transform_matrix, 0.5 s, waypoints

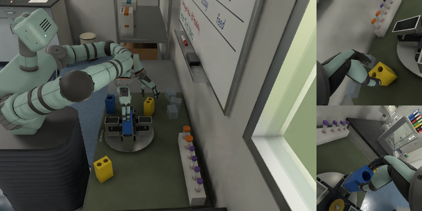R 486 -135 216, 1 0 -100, 1 -100 0, 51, tips 13 8 105, 18 72 105, 3 72 105. L 588 109 130, 0 0 -100, -91 42 0, 54, tips 13 -6 105, 18 -72 106, 4 -73 106. Base. Camera 549 -839 801, 7 79 -61, 100 -6 4
right matrix: 1.000 0.010 0.007 0.486 0.010 -1.000 0.004 -0.135 0.007 -0.004 -1.000 0.216; gripper: 0.051; thumb: 0.013 0.008 0.105; index: 0.018 0.072 0.105; middle: 0.003 0.072 0.105
left matrix: -0.420 -0.908 0.000 0.588 -0.908 0.420 0.001 0.109 0.000 0.000 -1.000 0.130; gripper: 0.054; thumb: 0.013 -0.006 0.105; index: 0.018 -0.072 0.106; middle: 0.004 -0.073 0.106
base: 0.000 0.000 0.000

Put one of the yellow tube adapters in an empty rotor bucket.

right matrix: 1.000 0.007 0.006 0.486 0.007 -1.000 0.003 -0.137 0.006 -0.003 -1.000 0.216; gripper: 0.037; thumb: 0.014 0.028 0.102; index: 0.018 0.058 0.104; middle: 0.003 0.063 0.104
left matrix: -0.420 -0.908 0.000 0.587 -0.908 0.420 0.000 0.107 0.000 0.001 -1.000 0.130
